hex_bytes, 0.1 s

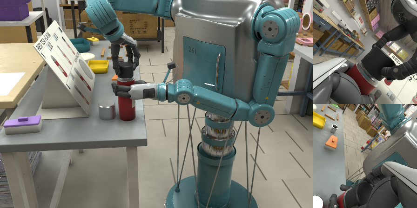R -104 352 1007, 0 100 0, 58 -1 82, 48, tips 16 14 124, 21 77 126, 3 77 126. L -127 418 1028, -78 1 62, 62 0 78, 19, tips 15 -32 123, 20 -71 123, 4 -59 124. Base. Camera 537, 0 43 90, 100 0 0

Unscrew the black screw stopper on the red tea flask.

80080080080080080074B8027E48017FF816800800815800800800800800800800F64800800800800800800800800800800800800
